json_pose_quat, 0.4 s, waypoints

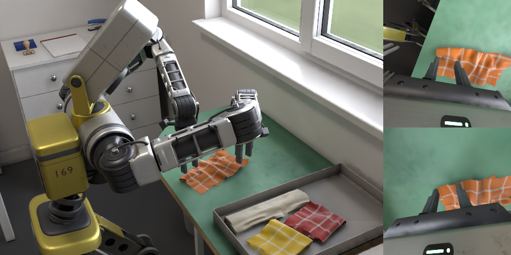R 493 -33 48, -1 3 -100, -93 -38 0, 41. L 312 -4 53, 1 -3 -100, 96 29 0, 36. Base. Camera -151 -1078 875, 35 79 -50, 90 -43 -5
{"right": {"position": [0.493, -0.033, 0.048], "rotation": [0.009, -0.830, 0.558, 0.013], "gripper": 0.041}, "left": {"position": [0.312, -0.004, 0.053], "rotation": [0.013, 0.594, 0.804, -0.011], "gripper": 0.036}, "base": [0.000, 0.000, 0.000]}

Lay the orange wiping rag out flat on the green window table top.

{"right": {"position": [0.497, -0.026, 0.032], "rotation": [0.000, -0.844, 0.537, 0.000], "gripper": 0.038}, "left": {"position": [0.328, -0.076, 0.031], "rotation": [0.002, 0.587, 0.809, -0.001], "gripper": 0.031}}
